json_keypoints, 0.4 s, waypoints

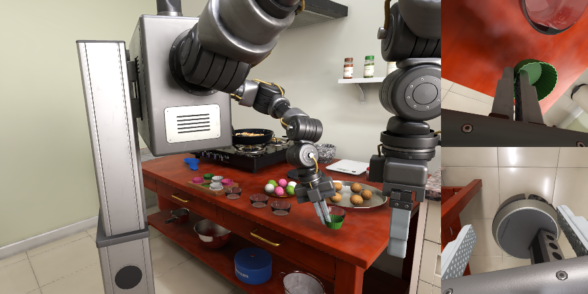R 281 -462 224, 1 1 -100, -82 -57 -1, 92. L 453 -117 45, 26 -23 -94, 69 -64 34, 4. Base. Camera -104 -727 451, 34 91 -21, 93 -36 -4
{"right": {"points": [279.9, -462.6, 343.8, 326.9, -430.0, 224.3, 234.5, -493.7, 223.3]}, "left": {"points": [422.5, -89.4, 157.8, 461.6, -124.8, 49.4, 445.0, -109.3, 41.0]}, "base": [0.0, 0.0, 0.000]}

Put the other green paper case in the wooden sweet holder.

{"right": {"points": [279.9, -462.5, 343.9, 326.9, -429.9, 224.4, 234.6, -493.6, 223.4]}, "left": {"points": [422.6, -88.8, 182.2, 462.4, -124.7, 74.0, 444.1, -107.8, 64.9]}, "base": [-0.1, 0.0, 0.000]}
